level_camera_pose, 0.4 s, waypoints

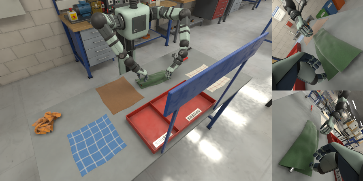R 41 709 807, -1 100 0, 100 1 8, 18, tips 13 24 104, 18 54 106, 3 54 105, -10 55 102. L 260 735 874, -1 100 0, 80 1 60, 26, tips 13 -20 104, 17 -59 105, 4 -59 105, -10 -59 102. Base. Camera 770, -1 72 69, 100 1 0
R510677452499600500600501508018t500500500i500500500m500500500r500500500 L565684469499600500580501560026t500500500i500500500m500500500r500500500 B500500500

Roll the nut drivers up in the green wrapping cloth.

R509676449500600500599501483018t500499500i500500499m500501500 L565685469499600500580501560026
